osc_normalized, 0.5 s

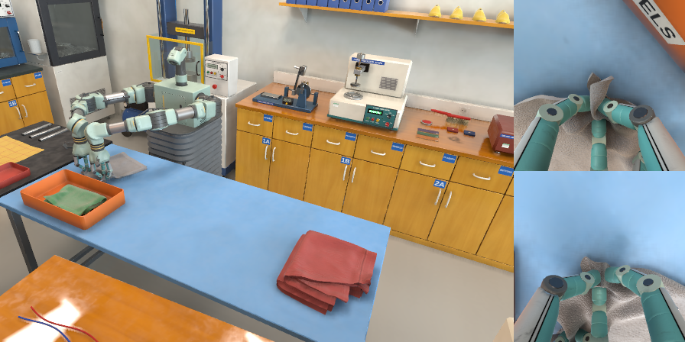R 588 -187 20, 1 0 -100, -98 20 -1, 6, tips 0 -5 145, 11 9 146, -13 7 145. L 596 -63 20, 0 1 -100, 95 -30 0, 8, tips 0 5 146, 11 -9 147, -15 -9 142. Base. Camera 1616 1232 940, -79 -36 -50, -45 89 5

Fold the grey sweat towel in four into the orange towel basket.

[-0.004, 0.003, 0.222, 0.018, 0.008, 0.042, 0.49, 0.000, 0.000, 0.000, 0.000, 0.000, 0.000, 0.000, 0.000, 0.000, -0.010, 0.000, 0.213, -0.042, -0.008, 0.002, 0.53, 0.000, 0.000, 0.000, 0.000, 0.000, 0.000, 0.000, 0.000, 0.000, 0.000, 0.000, 0.000]
